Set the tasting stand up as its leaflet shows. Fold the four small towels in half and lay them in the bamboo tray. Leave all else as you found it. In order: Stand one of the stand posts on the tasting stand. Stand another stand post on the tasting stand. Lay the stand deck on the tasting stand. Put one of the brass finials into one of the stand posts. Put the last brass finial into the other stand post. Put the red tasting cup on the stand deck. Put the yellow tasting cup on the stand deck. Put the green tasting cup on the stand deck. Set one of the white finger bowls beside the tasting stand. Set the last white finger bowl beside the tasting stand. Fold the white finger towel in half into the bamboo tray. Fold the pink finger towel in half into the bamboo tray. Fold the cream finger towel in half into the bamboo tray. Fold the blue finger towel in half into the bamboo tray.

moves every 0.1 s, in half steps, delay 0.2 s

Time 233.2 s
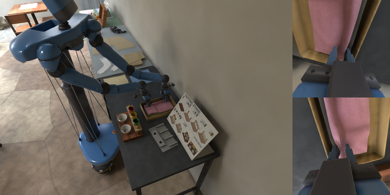C543 R494793536523597490534483407028e408719512 L534793550506598484467517593028e453721574

R499472504 L498472506
R500468506 L499468504
R498464506 L498464506
R497456508498500499500 L497458508498500499500
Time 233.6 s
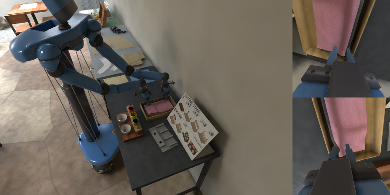C543 R493787537523597490534483407028e407721512 L534787551506598484467517593028e452723575

R497452508496500499500 L497454508
R497456508 L495456507498500499500
R496462505497500501500 L498462506496500499500
R499476502 L499476504
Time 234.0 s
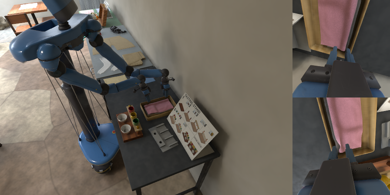C543 R493777538524597489533481408028e406721512 L533777553507598483467518593028e450724576

R500490500498500499500 L499488502
R500496500
hold
hold
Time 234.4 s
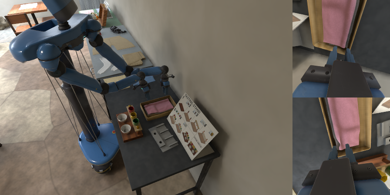C543 R492773539524596488534480408028e406721513 L533773553507598481467520592028e450724577

hold
B499501502
R500500500 B497502510
B494504522
B491507534
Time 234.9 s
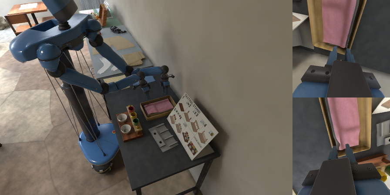C543 R493773540524596488534480408028e406720514 L533773555507598481467520592028e449724578

B488509545
B486510554
B484512561
L498498499 B482513568
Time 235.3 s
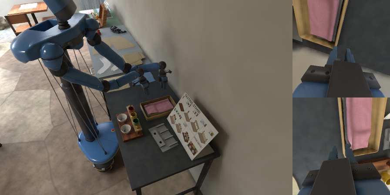C543 R489773561525596491545480413028e406720527 L528773581509598483456520588028e441724596

B480513573
B479513575
B480514575
B480514574
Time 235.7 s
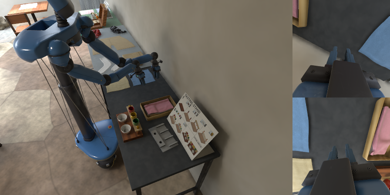C543 R477773599526596496562480424028e403720549 L510773626513598485438520576028e421724624

B481513570
B483512565
B485511559
B487509550
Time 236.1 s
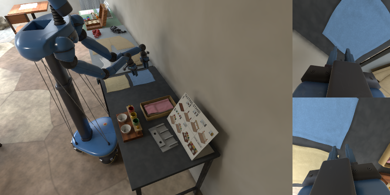C543 R455773635527596502578480440028e395720568 L481773669516598488423520560028e396724646

B489507540
B492506530
B496504518
hold
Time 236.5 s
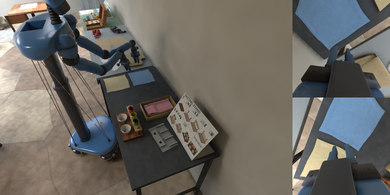C543 R437773654526596506585480452028e388720579 L458773691518598490415520548028e379724656

hold
hold
hold
hold
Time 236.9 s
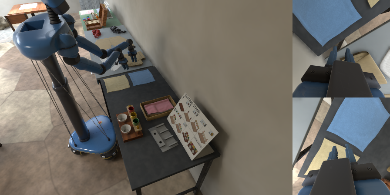C543 R435773657526596506586480454028e388720580 L455773694518598491414520547028e378724656

hold
hold
hold
hold
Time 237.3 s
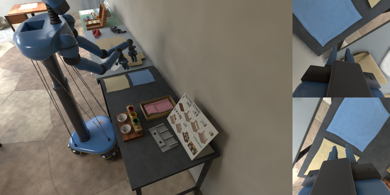C543 R435773657526596507586480454028e388720580 L455773694518598491414520547028e378724656

hold
hold
hold
hold
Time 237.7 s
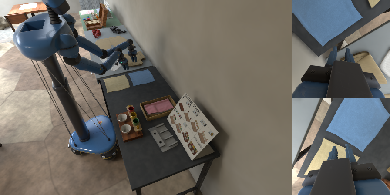C543 R435773657526596507586480454028e388720580 L455773694518598491414520547028e378724656

hold
R496502492499496502500 L490502492500496500500
R494504483497490501504 L478504484499490502505
R488508470497484503500 L463510472501484504500
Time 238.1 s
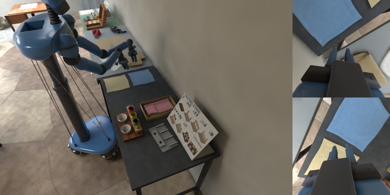C543 R435773657526596507587480454028e387721579 L455773694518598491414520546028e377725656

R481514459496478505508 L450512462501478504508
R479516452496476505500 L441514457501474504500
R479514452493474506506 L439514456501472504504
R479516454493474506500 L442516455500472506500
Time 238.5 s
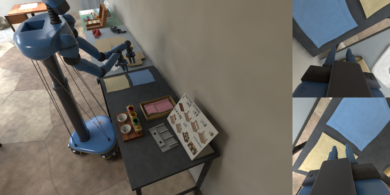C543 R432775649522597507593482467036e385728571 L446775687516598493407518534036e368733648

R479516452493474506504 L442518455500474506503
R481516453493474506500 L441518457500474506500
R481516453494474504503 L441516457500472506504
R479516452494474504500 L440516455500474506500
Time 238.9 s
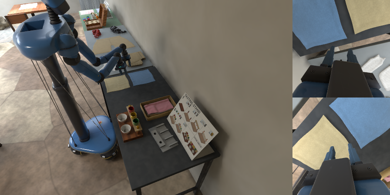C543 R427779638516598507598485488043e382734563 L433779678513599497402514513043e356741639

R479516452493474506504 L440516455501474504504
R479516452493474506500 L442516455501472504500
R479514452493476506504 L441516457500474506503
R481514453493476506500 L441516457498474506500
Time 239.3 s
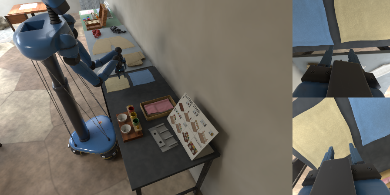C543 R423782628511599505599489509050e379739554 L419782667510599500401510492051e343745631

R480516455493476506500 L443516458498474506500
R480522461496480505500 L450520462500480506500
R483526470496486505500 L462526471500486506500
R486530480496492505500 L473530480498492506500
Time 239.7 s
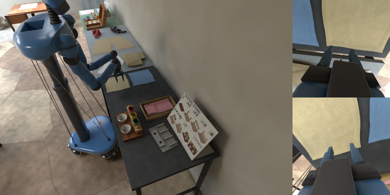C543 R418786618506600502596494527054e376742546 L407786658506600501404506472054e331746625

R488534487498496506500 L483534489498498506503
R490532492498500506500 L489532494498500506500
R492526493 L492526493
R495514496499500502500 L496516494499500502500
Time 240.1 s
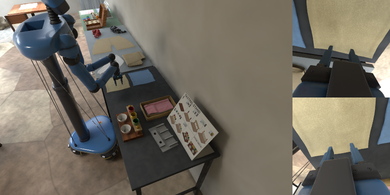C543 R415793613502600501594498533054e375743544 L401793654501600501405501468054e327746623

R496506499 L497506497
hold
hold
R500500500
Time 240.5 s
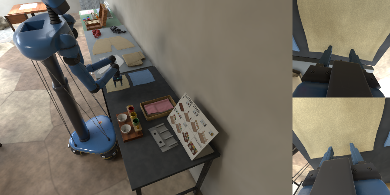C543 R414796613500600500594500533054e375743543 L400796653500600500405500467057e327746623

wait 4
L499500502
hold
hold
hold
R500502500 L498502499
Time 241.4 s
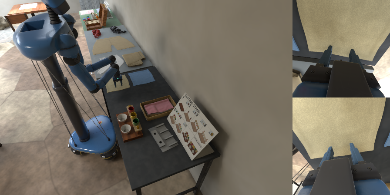C543 R414796613500600500594500533054e375743543 L400796653500600500405500467057e327746623

R500506500 L496506499
R498512499 L496512499500498500500
R498516499500498500500 L496516499
R498514499 L496516499
R498512499 L498512499
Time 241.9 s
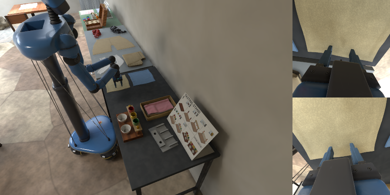C543 R414798613500600500594500533054e374743543 L400798653500600500406500467057e326746623

R500510500 L500508500
R500508500 L500508500
R500506500 L500506500500498500497
R500506500 L500508500
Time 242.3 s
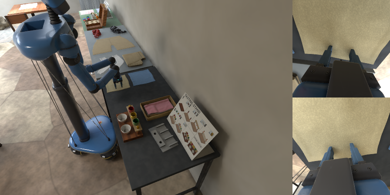C543 R414801613500600500594500534054e374743543 L399801653500600500406500467057e325746623

hold
L500508500500500500509
R500506500
hold
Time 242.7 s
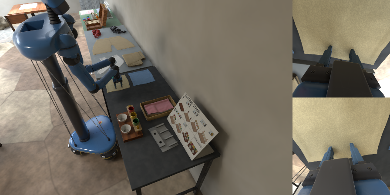C543 R414801612500600500594500534054e374743543 L399801653500600500406500466056e325746623

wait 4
R500506500500500500497 L500508500500500500495
hold
R500506500500500500497
hold
hold
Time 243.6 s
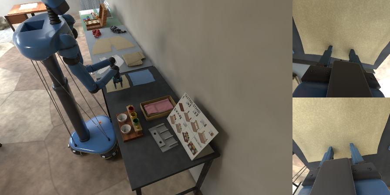C543 R414801612500600500594499534052e374743543 L399801653500600501406500466055e325746623

hold
R502506501499500502493 L500508500498500499494
hold
R502506501500500500500
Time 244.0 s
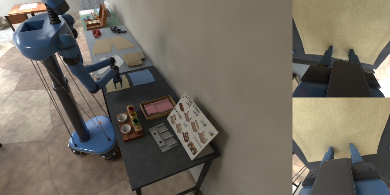C543 R414801612500600500594500534052e374743543 L399801653500600500406500466048e325746622

R501506498500500500504
hold
hold
R501506498500500500496 L502508501500500500494
hold
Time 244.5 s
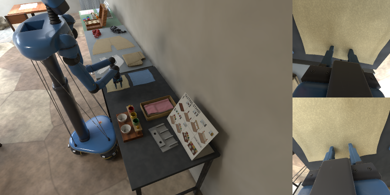C543 R414801613500600501594500534046e374743543 L399801653500600500406500466048e325746622

R500506500498500499495
hold
hold
hold
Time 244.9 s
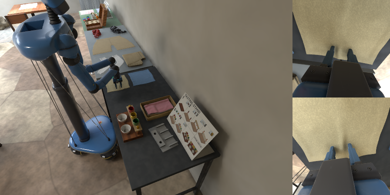C543 R414801612501600500594499534042e374743543 L399801653500600500406500466044e325746622

R503506499499500502494 L502508501500500500494
hold
R500506500500500500500
R500506500500500500495 L500508500500500500493
hold
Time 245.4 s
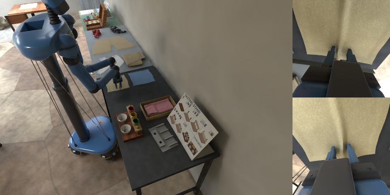C543 R414801613500600500594500534037e374743543 L399801653500600500406500466039e325746623

R503506499500500500495 L500508500500500500495
hold
hold
R501506498498500499494 L502508501499500502494
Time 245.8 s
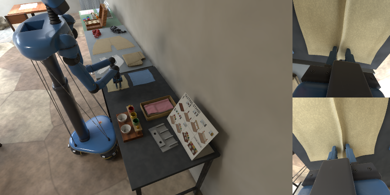C543 R414801613500600501594500534029e374743543 L399801653500600500406500466030e325746622

hold
L502508501500500500500
R500506500499500502495 L502508501500500500494
hold
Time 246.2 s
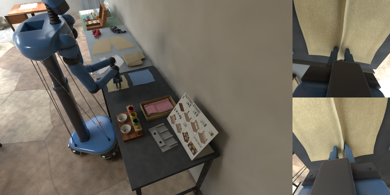C543 R414801613501600500594499534024e374743543 L399801653500600500406500466025e325746623

hold
R503506499500500500494 L500508500500500500493
hold
hold
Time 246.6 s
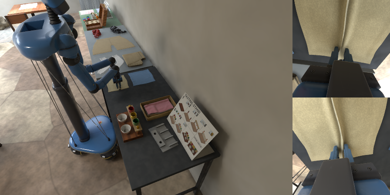C543 R414801613500600500594500534016e374743543 L399801653500600500406500466018e326746623

R501506498498500499492 L502508501500500500492
R501506498498500499492 L502508501500500500492
R500508500499500502494 L501508503500500500495
R500508500499500502494 L501508503500500500495
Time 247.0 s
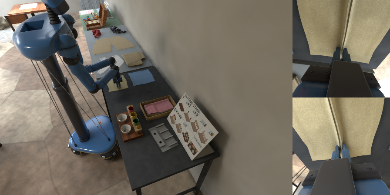C543 R414801612501600500594499534011e374743543 L399801653500600500406500466011e325746623

L504508501500500500495
hold
hold
hold
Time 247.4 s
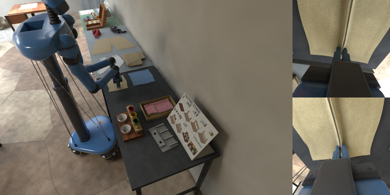C543 R414801612500600500594500534008e374743543 L399801653499600500406500466008e326746623

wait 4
R502504501 L503504503
R502498501 L503500503
R504490501 L504492501
R503484499 L502482501
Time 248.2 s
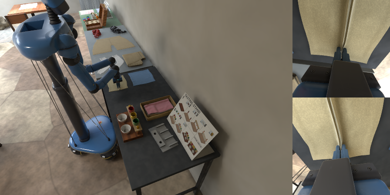C543 R414800612500600500594500534006e374743543 L399800653499600500406500466008e326746623

R501478498 L499476502
R499474497 L497474501
R498472499 L500472500501500498500
R500472500501500498500 L502472501
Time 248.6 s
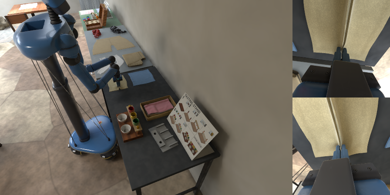C543 R414796612500600500594500534006e374743543 L399796653500600500406500466008e326746623

R504472499501500496500 L504472501501500498500
R508470501502500494500 L506468502502500494500
R509466503501500492500 L508464503503500492500
R509462503502500490500 L509464503503500491500
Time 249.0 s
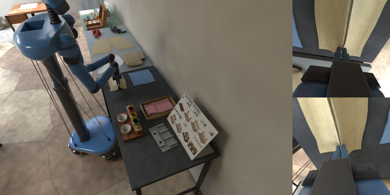C543 R415789613503600502594497534006e374743543 L400789653503600501406503466008e326746623

R509462503503500491500 L509464505503500491500
R510462502503500491500 L509464503503500491500
R512462502503500491500 L511462504503500491500
R512464502503500491490 L511462504503500491500
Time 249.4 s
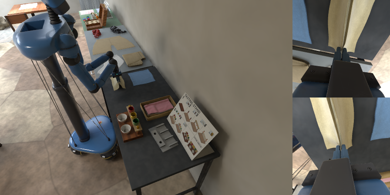C543 R417780613510599504593489534006e374743543 L402781654510599503406510466008e326746623

R511464504502502490500 L513464505503500491500
R513466505502502490500 L514466507503500491500
R521470508503504492500 L524470511503504492500
R526476511504506495500 L537476516502506494500
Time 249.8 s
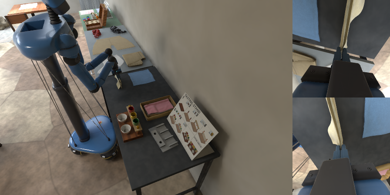C543 R420772615517598506593482533005e374742545 L405772655517598506407518467008e327746623

R534482517503508497500 L546482519503508497500
R538486518503510499500 L554486522503510499500
R540486519503510499500 L556486522501512498500
R540488519503510497500 L554486522499512497500
